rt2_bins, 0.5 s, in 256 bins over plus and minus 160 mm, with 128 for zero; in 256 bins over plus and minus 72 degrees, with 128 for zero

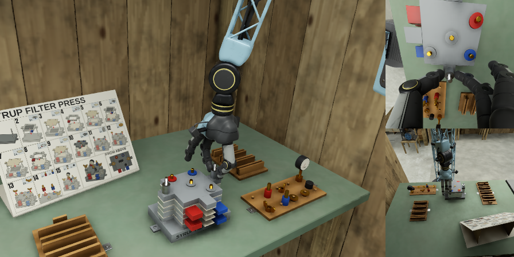R 592 321 993, 2 2 -100, 91 41 3, 20, tips 0 -23 176, 30 95 176, 0 20 178, -30 95 176. Base. Camera -208 553 1481, 90 -18 -40, -17 -98 6

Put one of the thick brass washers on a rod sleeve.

0 128 128 178 128 128 128 203 128 125 128 128 149 115 128 132 128 128 150 115 128 128 128
